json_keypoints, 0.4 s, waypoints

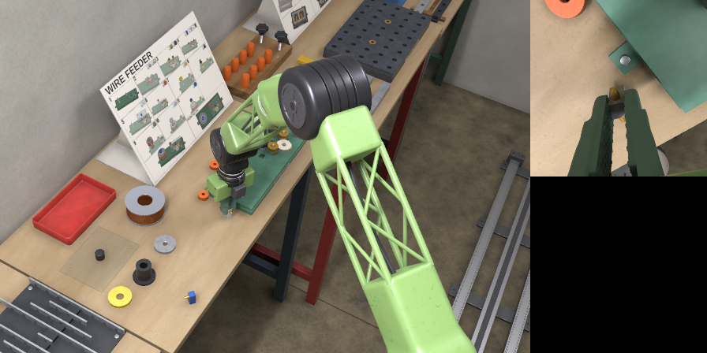R 931 -48 24, 0 1 -100, 9 -100 -1, 13. Base. Camera -18 574 1352, 55 -42 -72, -53 -85 9
{"arm": {"points": [930.9, -49.0, 143.6, 929.5, -32.0, 23.7, 932.4, -64.7, 23.5]}, "base": [0.0, 0.0, 0.000]}

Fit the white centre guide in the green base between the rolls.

{"arm": {"points": [946.5, -73.2, 208.0, 947.0, -62.7, 88.0, 946.5, -82.7, 87.9]}, "base": [0.0, 0.1, 0.000]}
